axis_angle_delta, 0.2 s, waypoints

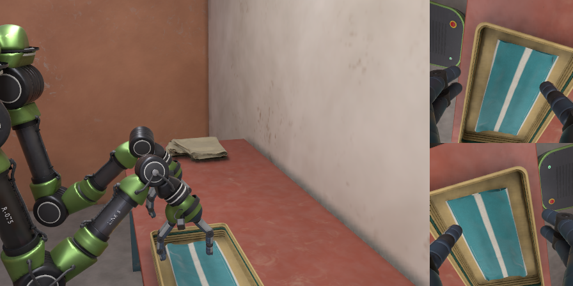R 497 -130 963, 3 1 -100, -99 17 -3, 100, tips 0 -59 145, 12 58 146, -12 57 146. L 496 140 964, 3 -1 -100, 98 18 3, 99, tips 0 58 146, 12 -58 147, -12 -58 146. Base. Camera 332 -1122 1539, 23 93 -28, 97 -24 0

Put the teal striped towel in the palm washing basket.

right position: 0.0 -0.1 3.0; gripper: 10.0; thumb: 0.0 0.0 0.0; index: 0.0 0.1 0.0; middle: 0.0 0.0 0.0
left position: 0.0 -0.1 3.0; gripper: 10.0; thumb: 0.0 -0.1 0.0; index: 0.0 0.0 0.1; middle: 0.0 -0.1 0.1
